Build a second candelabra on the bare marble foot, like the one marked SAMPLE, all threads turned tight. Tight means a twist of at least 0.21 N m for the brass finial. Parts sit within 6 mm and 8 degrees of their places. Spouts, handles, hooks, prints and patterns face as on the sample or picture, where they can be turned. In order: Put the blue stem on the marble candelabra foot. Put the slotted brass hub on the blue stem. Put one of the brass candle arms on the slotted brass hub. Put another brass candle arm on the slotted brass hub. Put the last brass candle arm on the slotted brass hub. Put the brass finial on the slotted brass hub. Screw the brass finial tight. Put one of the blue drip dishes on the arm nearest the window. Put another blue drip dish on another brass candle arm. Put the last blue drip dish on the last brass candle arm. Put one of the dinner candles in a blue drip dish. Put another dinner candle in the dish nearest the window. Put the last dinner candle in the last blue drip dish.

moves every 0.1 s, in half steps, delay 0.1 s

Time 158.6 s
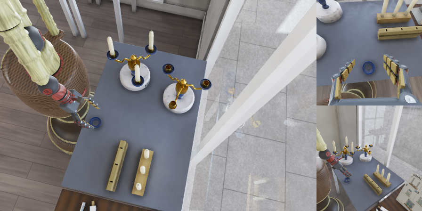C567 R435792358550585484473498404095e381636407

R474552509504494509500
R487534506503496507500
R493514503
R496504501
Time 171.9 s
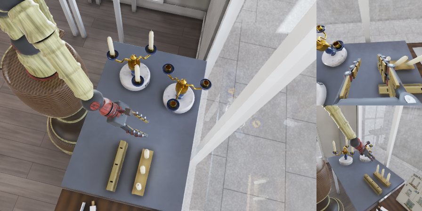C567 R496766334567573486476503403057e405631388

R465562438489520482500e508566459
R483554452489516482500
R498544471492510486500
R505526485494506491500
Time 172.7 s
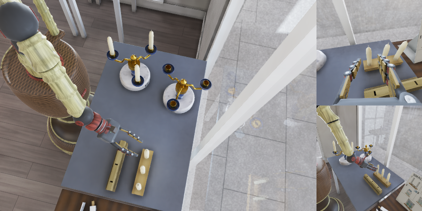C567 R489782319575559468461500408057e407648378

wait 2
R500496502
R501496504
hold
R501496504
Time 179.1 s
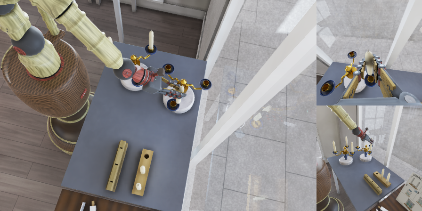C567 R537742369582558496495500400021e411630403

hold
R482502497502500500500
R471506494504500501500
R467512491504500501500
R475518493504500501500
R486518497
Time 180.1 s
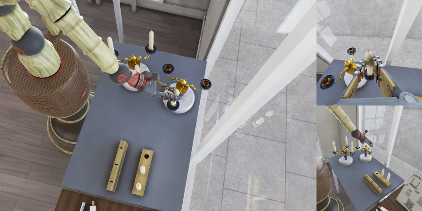C567 R532747368581559498495503400021e410630401

R496514499
R498522500
R498526502
R498524502
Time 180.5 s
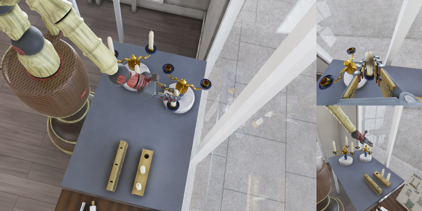C567 R532748368582558497495503400021e411632401

hold
hold
R496520501
R496528501
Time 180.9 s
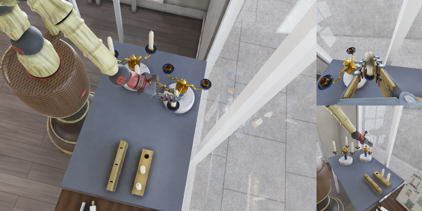C567 R532749368582557497495503400021e412632400

R494536499504500503500
R494544499506500503500
R493548496507500504500
R492548498507498505500
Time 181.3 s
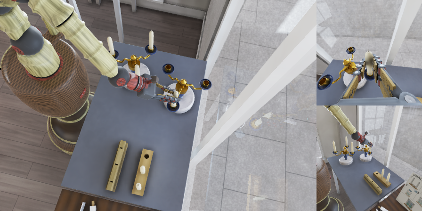C567 R532750367582557498495505400021e413634399

R492546498505498505500
R492544498
R492542500503500507500
R492544500
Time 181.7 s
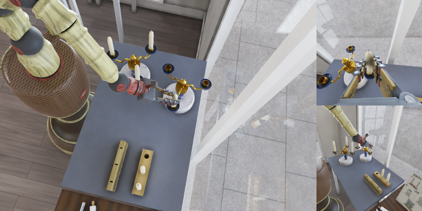C567 R532754366583556502496509400021e416635397

R491546502
R491546502500500508500
hold
R493544505
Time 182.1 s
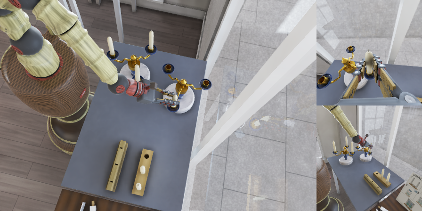C567 R532755366584555502496510401021e416636396

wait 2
R495536507498500510500
R496526509494500509518
R498518512490500508500
R499512514488500508500
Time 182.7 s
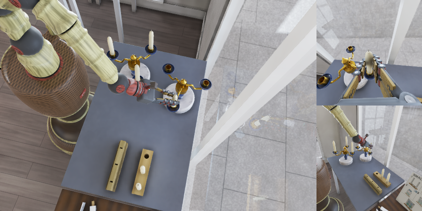C567 R532754366583555502496509400021e416636396

R498512512
R501496506495500503500
hold
hold
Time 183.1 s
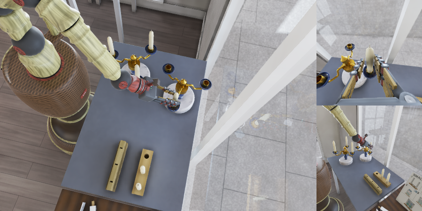C567 R533756368581558498496503400038e415636399

hold
hold
hold
hold
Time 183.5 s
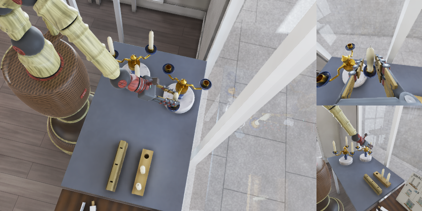C567 R532756368581559498496503400039e414635399

R482488498
R468478498
R450464496500502498500
R441460490500504498500
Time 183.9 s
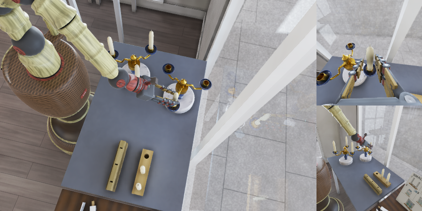C567 R530754368581559498496503400039e412634400

R432470472498508500500
R428488449496512499500
R428508429498512500500
R431520415498514498518
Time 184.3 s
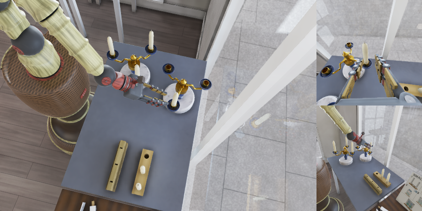C567 R517749363581558493491502400039e401630403

R434530410498514500500
R436534410498514500500
R440536411498512500500
R442540411498512500500
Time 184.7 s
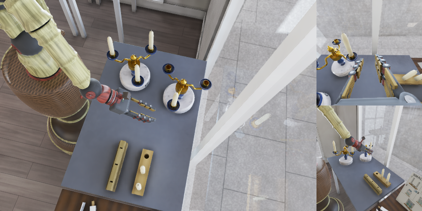C567 R504754345581557486482501402041e399632397

R444542412498514500500
R446546412498514500500
R448548412498514502500
R452552413500514502500
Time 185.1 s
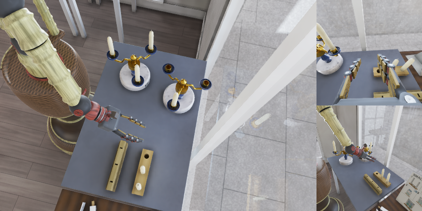C567 R493763327580556479474500403057e400637387

R460554415500514502500
R467558418500514502500
R481554431498512502500
R493546444498510502500
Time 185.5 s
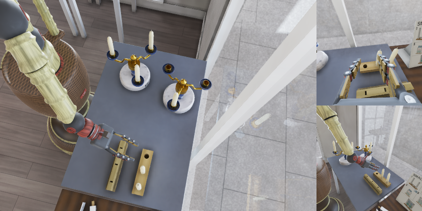C567 R485775310577557472466500406057e402645374

R503532464500508500500
R508518479500506500500
R505506493
R502500498
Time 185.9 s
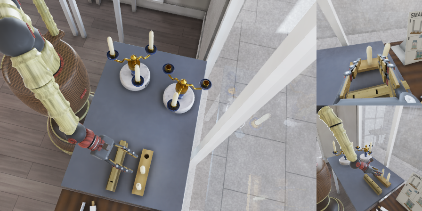C567 R485783301575557468461501408057e405652367

hold
hold
hold
hold
hold
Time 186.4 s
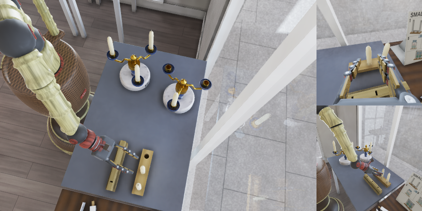C567 R485784300575558468460500408057e406652367

R501496506
hold
hold
hold
R515504497
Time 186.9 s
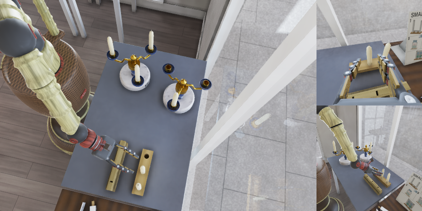C567 R485784301575558468460500408057e406652367

R531512490
R546524483
R551530481500500500474
R542526486
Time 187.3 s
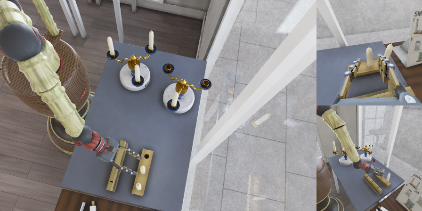C567 R491786298575558468461500408057e409656365

R528516491
R511504498
hold
R497496504
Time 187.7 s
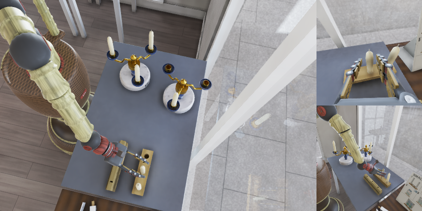C567 R498791296575558468461500408045e414661362

R500496502500500500475
hold
hold
hold
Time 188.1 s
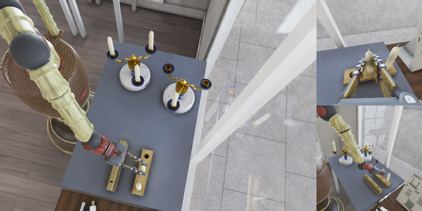C567 R497791296575558468461500408022e414661362

hold
hold
hold
hold
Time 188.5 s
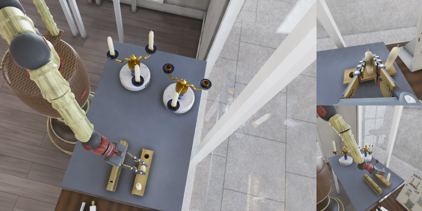C567 R497791296575557468461500408021e414661362

R499482504
R497468504
R500454502
R499452504
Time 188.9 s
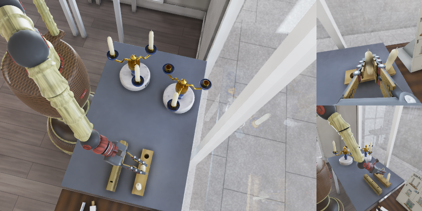C567 R497787296575558468461500408021e413659363

R506446511500500502500
R516438522502500502500
R533428539
R548424556502498502500
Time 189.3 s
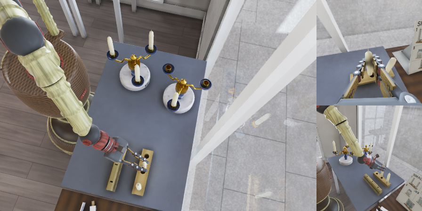C567 R499777298574559468460500408021e411652368

R558424568502498502500
R563428574502498500500
R565434576504498501500
R566438578
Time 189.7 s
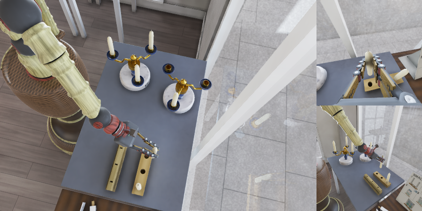C567 R511763312574560469461501408021e411642380

R566440578502498500500
R566444580
R567444583502496500500
R567448584
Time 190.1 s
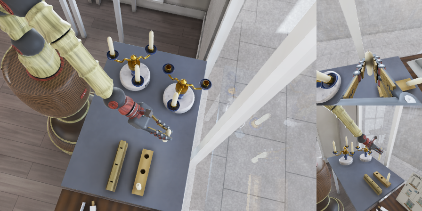C567 R525752327573561470461501408021e412637391

R567454583
R567458584500498498500
R567458584
R567458586
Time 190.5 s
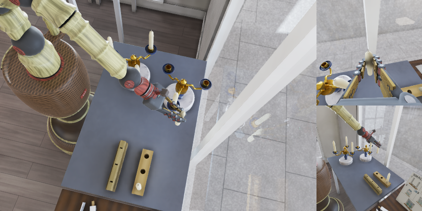C567 R539743344574561472463502407021e412636399

R568462589
R568468589e517542530
R568472589
R571478587
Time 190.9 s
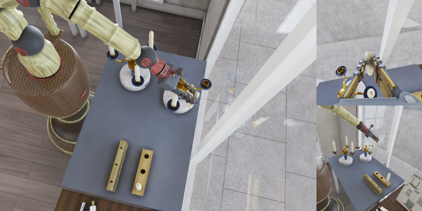C567 R553736362574561471463501407021e412645407

R570482589499500496500
R566490590
R564498590499500496500
R563506586498502498500
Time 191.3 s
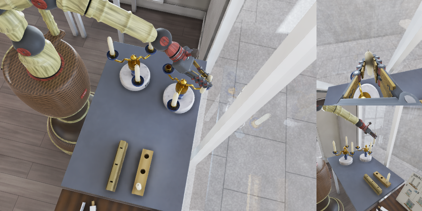C567 R568734381574560471462501407021e418652412

R553522572496502497500
R540530557496502497500
R524530535
R511522518
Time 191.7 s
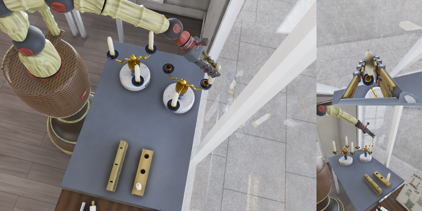C567 R579740395574559468461499408021e427661417

R501510506500500498500
R496502501
hold
hold
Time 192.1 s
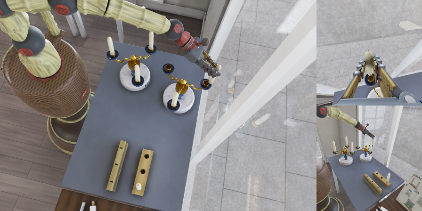C567 R580742397574559468461500408021e429665419

hold
hold
hold
R495494495
hold
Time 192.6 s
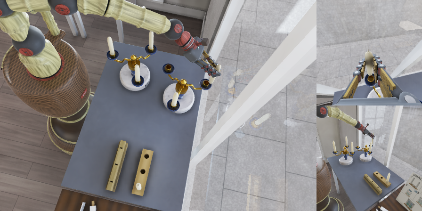C567 R580742397574559468461499408021e429664419

hold
hold
hold
R496496499
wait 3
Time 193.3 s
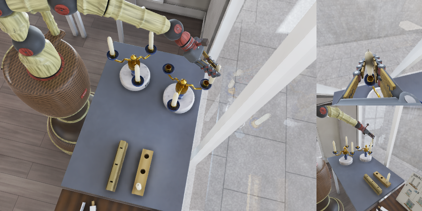C567 R580742396574559468461499408021e429664418

R485502503
R474508507
R472514507
R479516504502500500500
R489516502
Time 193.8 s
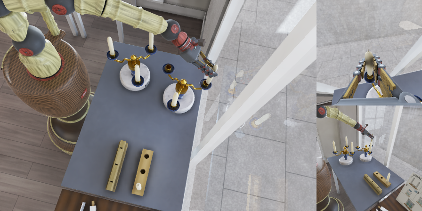C567 R576744397575558468461500408021e426665419

R496510499
R498508498
R498506498
R496508499
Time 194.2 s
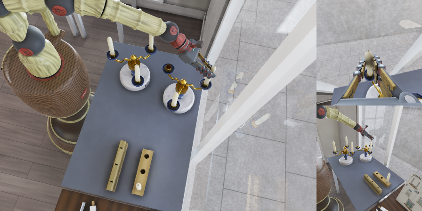C567 R575747397574559468461500408021e426666419

R496514499
R496520499
R496526499e516510501
Re514508501
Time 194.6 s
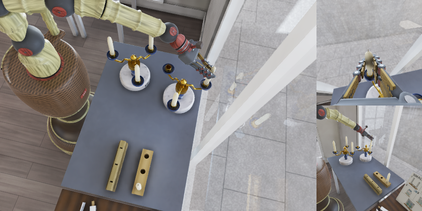C567 R575748398575558468461500408021e427668419

R494524497
hold
R494522497
hold
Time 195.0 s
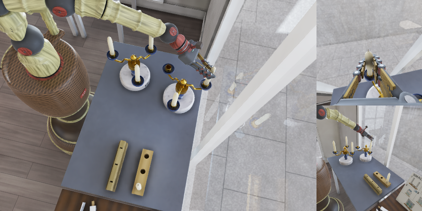C567 R576749398575558468461500408021e427667419

R496526497
R496536497501500504500
R496544499500500508500
R498552500502500511500
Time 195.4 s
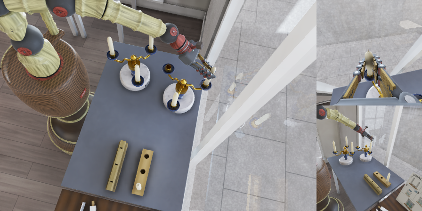C567 R576749398575559468461500408021e428668419

R498560500502500513500
R498564500504500513500
R496568499504498513500
R494566497504498511500
